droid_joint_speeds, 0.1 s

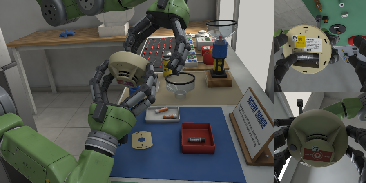R joints 14 24 -3 59 -104 131 -51, 538 -102 282, 5 82 57, -100 7 -1, 84, tips 20 -54 146, 18 46 147, -18 47 147, -18 -55 146. L joints -12 36 53 21 101 -145 -106, 579 -69 299, -23 -60 -76, 97 -23 -12, 101, tips 18 59 147, 18 -58 147, -18 -48 147, -18 59 147. Torso joints 740. Base. Camera 747 -548 465, -36 83 -43, 93 36 -9

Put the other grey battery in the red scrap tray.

[0.00, -0.01, 0.00, 0.01, 0.00, 0.00, 0.01, 0.45, 0.000, 0.000, 0.000, 0.000, 0.000, 0.000, 0.000, 0.000, 0.000, 0.000, 0.000, 0.000, 0.01, -0.23, 0.34, -0.03, 0.07, -0.11, 0.23, 0.22, 0.000, -0.018, -0.001, 0.000, 0.022, -0.002, 0.000, -0.085, 0.010, 0.000, -0.029, -0.004, 0.000, 0.000, 0.000, 0.00]
